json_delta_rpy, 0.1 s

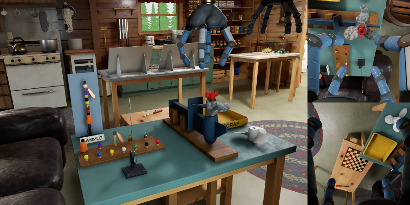R 719 53 422, 0 0 -100, 0 100 0, 195, tips 0 -110 179, 109 0 179, 0 109 179, -109 0 179. L 442 421 334, 0 1 -100, -34 -94 -1, 95, tips 0 58 179, 57 0 179, 0 -57 179, -57 0 179. Camera -388 605 439, 96 0 -29, -2 -100 -3

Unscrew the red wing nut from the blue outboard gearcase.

{"right": {"position": {"x": 0.0, "y": -0.3, "z": 0.0}}, "left": {"position": {"x": 1.9, "y": -5.7, "z": -5.6}, "rotation": {"roll": 0.0, "pitch": 0.0, "yaw": -0.5}}}
